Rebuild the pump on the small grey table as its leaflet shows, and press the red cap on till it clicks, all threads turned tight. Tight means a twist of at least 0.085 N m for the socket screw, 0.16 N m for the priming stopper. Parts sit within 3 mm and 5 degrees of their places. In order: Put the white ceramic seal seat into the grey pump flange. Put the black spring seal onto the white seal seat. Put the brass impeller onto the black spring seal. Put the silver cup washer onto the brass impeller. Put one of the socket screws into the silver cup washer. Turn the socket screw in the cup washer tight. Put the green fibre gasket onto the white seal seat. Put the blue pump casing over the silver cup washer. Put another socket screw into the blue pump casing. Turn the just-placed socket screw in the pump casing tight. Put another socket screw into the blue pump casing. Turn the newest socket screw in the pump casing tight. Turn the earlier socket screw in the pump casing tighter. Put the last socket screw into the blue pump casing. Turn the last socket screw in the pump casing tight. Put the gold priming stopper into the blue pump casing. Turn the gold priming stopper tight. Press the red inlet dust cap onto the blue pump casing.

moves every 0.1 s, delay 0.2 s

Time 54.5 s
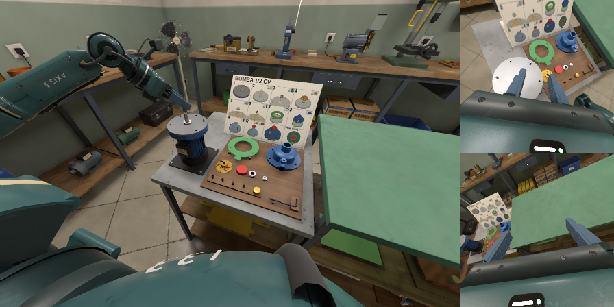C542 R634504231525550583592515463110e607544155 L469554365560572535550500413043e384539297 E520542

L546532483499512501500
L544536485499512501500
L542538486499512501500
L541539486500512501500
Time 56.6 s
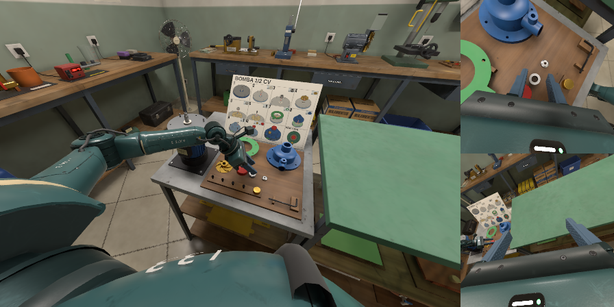C542 R634504231525550583592515463110e607544155 L524611348565576502503500400038e418564319 E520542

L500512500
hold
L501501500500500500462
hold
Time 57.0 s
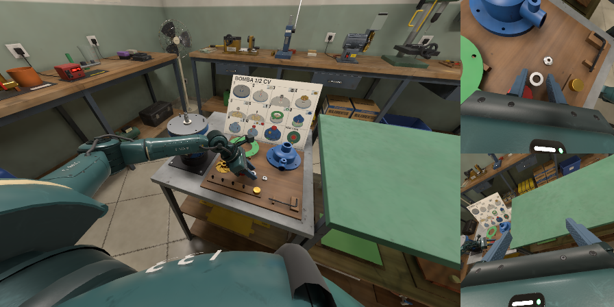C542 R635504231525550583592515463110e607544155 L524618348565576502503500400038e419567319 E520542

L500500500
hold
hold
hold
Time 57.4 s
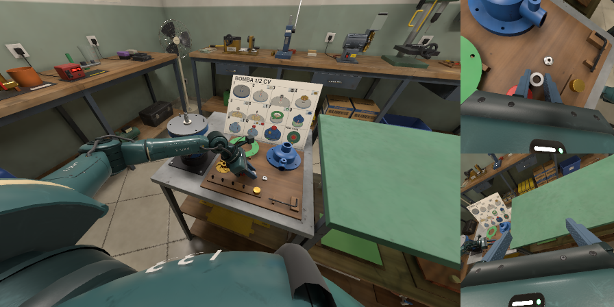C542 R635504231525550583592515463110e607544155 L525619348565576502503500400026e419567319 E520542

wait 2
L499491501
L498481501500499500500
L495469503500497500500
L490461505500495500500
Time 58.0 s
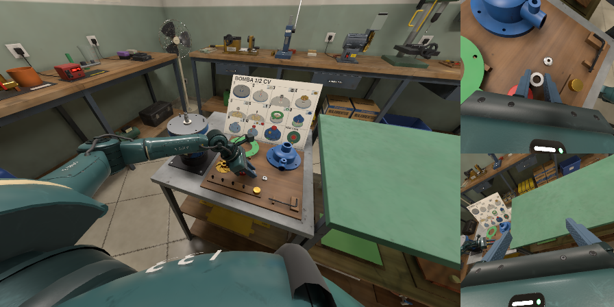C542 R635504231525550583592515463110e607544155 L524615348565576503504500400025e419566319 E520542

L483454509500492500500
L477452511499490500500
L472453514499489500500
L469456516500488500500e479476493
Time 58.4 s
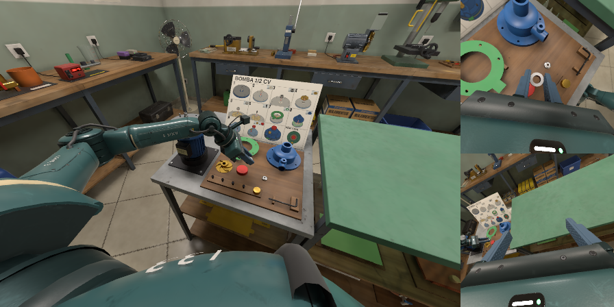C542 R635504231525550583592515463110e607544155 L518598351564576509514501401025e414560319 E520542

L466457517500487500500
L464460517500487500500
L461463519500487499500
L459465520500487500500
